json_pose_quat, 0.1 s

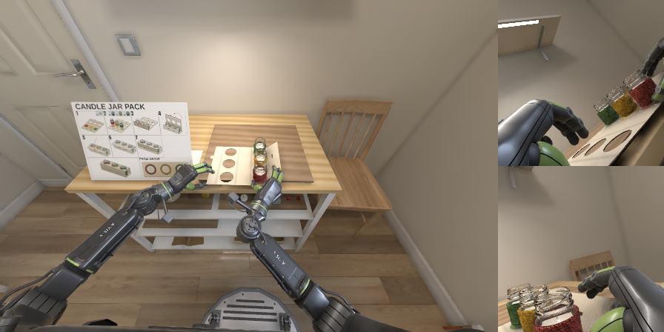R 522 -41 47, 91 11 -39, 31 -80 52, 84, tips 20 -1 125, 24 98 126, 7 98 125, -10 40 66, -22 39 59. L 517 182 37, 56 -55 -62, -43 44 -79, 47, tips 14 -16 124, 23 -78 125, 6 -78 125, -10 -40 66, -21 -39 60. Base. Head 2 46. Camera 100 5 533, 70 2 -71, 4 -100 0
{"right": {"position": [0.522, -0.041, 0.047], "rotation": [0.131, 0.782, 0.291, 0.535], "gripper": 0.084, "thumb": [0.020, -0.001, 0.125], "index": [0.024, 0.098, 0.126], "middle": [0.007, 0.098, 0.125], "ring": [-0.010, 0.040, 0.066], "little": [-0.022, 0.039, 0.059]}, "left": {"position": [0.517, 0.182, 0.037], "rotation": [0.170, -0.341, 0.832, -0.403], "gripper": 0.047, "thumb": [0.014, -0.016, 0.124], "index": [0.023, -0.078, 0.125], "middle": [0.006, -0.078, 0.125], "ring": [-0.010, -0.040, 0.066], "little": [-0.021, -0.039, 0.060]}, "base": [0.000, 0.000, 0.000], "head": [0.035, 0.796]}

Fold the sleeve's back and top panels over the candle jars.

{"right": {"position": [0.522, -0.041, 0.042], "rotation": [0.137, 0.784, 0.295, 0.530], "gripper": 0.094, "thumb": [0.004, -0.011, 0.122], "index": [0.024, 0.099, 0.126], "little": [-0.021, 0.039, 0.060]}, "left": {"position": [0.518, 0.170, 0.041], "rotation": [0.170, -0.341, 0.832, -0.404], "gripper": 0.049, "thumb": [0.015, -0.013, 0.124], "middle": [0.006, -0.078, 0.126]}}
